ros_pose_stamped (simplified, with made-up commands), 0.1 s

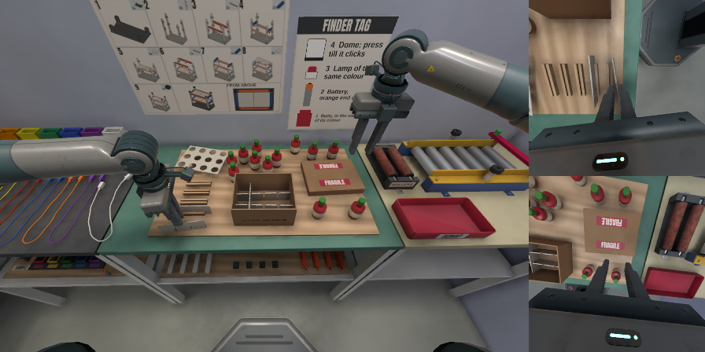R 600 -289 212, 0 0 -100, 0 -100 0, 38. L 440 255 80, 0 0 -100, -99 -15 0, 12. Base. Head 0 48. Camera 134 0 609, 67 0 -74, 0 -100 0
right_pose: {position: {x: 0.6004, y: -0.2887, z: 0.2119}, orientation: {x: 1.000, y: 0.002, z: -0.002, w: 0.001}}
right_gripper: {position: 0.0375}
left_pose: {position: {x: 0.4405, y: 0.2546, z: 0.0803}, orientation: {x: 0.760, y: -0.650, z: -0.001, w: 0.000}}
left_gripper: {position: 0.0124}
base: {forward: 0.0000, left: 0.0000, turn_left: 0.000}
head: {pan: 0.000, tilt: 0.833}

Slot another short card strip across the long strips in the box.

right_pose: {position: {x: 0.6005, y: -0.2885, z: 0.2117}, orientation: {x: 1.000, y: 0.001, z: -0.002, w: 0.000}}
left_pose: {position: {x: 0.4404, y: 0.2531, z: 0.0613}, orientation: {x: 0.760, y: -0.650, z: -0.001, w: 0.000}}
